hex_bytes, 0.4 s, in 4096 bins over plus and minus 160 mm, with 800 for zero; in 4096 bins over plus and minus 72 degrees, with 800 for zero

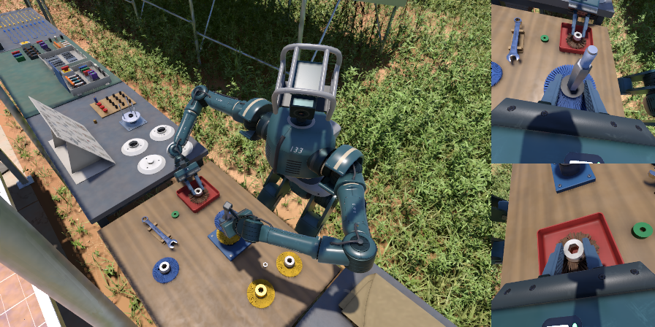R -241 1011 816, 48 65 -59, -77 0 -64, 35. L -86 890 585, -44 63 64, 82 -1 57, 40. Base. Camera 1836, -1 72 70, 100 2 0

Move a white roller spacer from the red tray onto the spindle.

800800800800800800FFF64A7F4966800800800B92800800800
